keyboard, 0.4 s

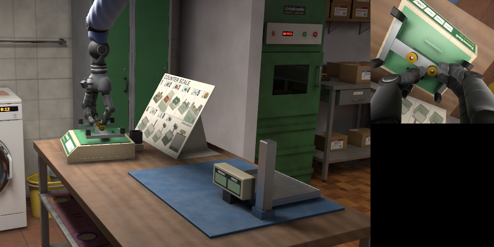R -311 374 1748, 0 100 0, -78 0 63, 29, tips 0 -27 176, 15 24 178, -15 25 178. Base. Camera 493, 1 21 98, 100 -3 0

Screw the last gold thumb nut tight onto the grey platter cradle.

> d1 w1 q42 x1
